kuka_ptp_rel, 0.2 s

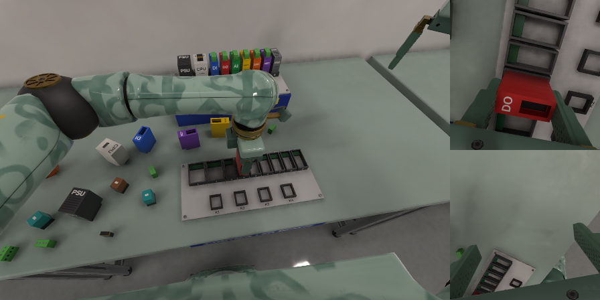R joints 124 73 -97 92 150 -136 115, 451 -469 251, 0 0 -100, -70 -71 0, 110. L joints 92 -2 -93 90 116 -106 38, 402 -87 61, 1 0 -100, -100 -3 -1, 56. Torso joints 295. Base. Head -7 55. Camera 154 -8 469, 57 -7 -82, -12 -99 0

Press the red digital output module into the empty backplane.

L: PTP_REL {A1 -0.19, A2 -0.01, A3 -0.10, A4 -0.04, A5 -0.26, A6 0.13, A7 -0.07}
L: GRIP(45.6)
